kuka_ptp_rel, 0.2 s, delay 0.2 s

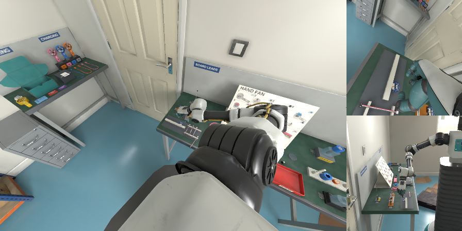R joints -36 64 106 40 -29 26, 323 -467 857, -4 3 -100, 100 3 -4, 27, tips 16 18 106, 16 76 107, 6 44 75, -10 40 66, -22 39 60. Torso joints 444. Base. Head -48 52. Camera 40 -62 1540, 41 -45 -79, -74 -67 0

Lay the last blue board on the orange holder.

PTP_REL {A1 3.21, A2 -1.77, A3 -2.34, A4 10.36, A5 -1.61, A6 -15.57}
